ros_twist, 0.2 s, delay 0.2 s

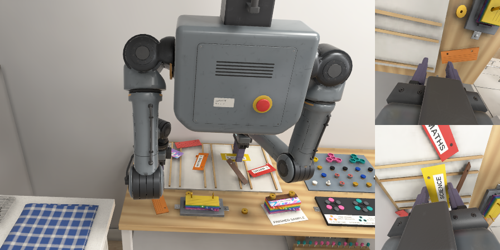R 381 -116 850, 0 6 -100, -100 -9 0, 49. L 243 220 849, 0 0 -100, -100 0 0, 47. Base. Camera -809 143 1692, 86 -2 -51, 0 -100 5

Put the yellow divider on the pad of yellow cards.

right_twist: {linear: {x: -0.238, y: 0.155, z: 0.001}, angular: {x: -0.08, y: 0.00, z: -0.08}}
right_gripper: {position: 0.043}
left_twist: {linear: {x: 0.000, y: 0.000, z: 0.000}, angular: {x: 0.00, y: 0.00, z: 0.00}}
left_gripper: {position: 0.047}
cmd_vel: {linear: {x: 0.000, y: 0.000}, angular: {z: 0.00}}
